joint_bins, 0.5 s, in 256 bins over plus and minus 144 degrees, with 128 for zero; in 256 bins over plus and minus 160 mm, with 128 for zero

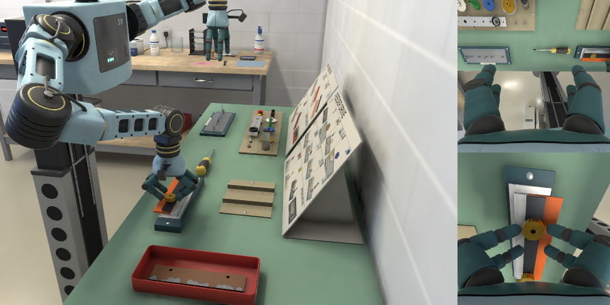R joints 50 63 -84 125 -123 76 59, 337 -215 43, 1 0 -100, -99 -10 -1, 31, tips 19 -23 109, 19 24 109, -19 23 109, -19 -23 109. L joints 114 58 -91 121 -69 100 -26, 381 199 355, 0 0 -100, 0 -100 0, 112, tips 19 66 131, 19 -66 131, -19 -66 131, -19 66 131. Torso joints 837. Base. Camera 638 -1050 577, -16 90 -41, 98 18 0

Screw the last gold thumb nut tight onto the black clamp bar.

131 132 123 131 127 125 71 71 128 128 128 128 128 128 128 128 128 128 128 128 128 128 128 128 128 128 128 255 128 128 128 128 128 128 128 128 128 128 128 128 129 128 128 128
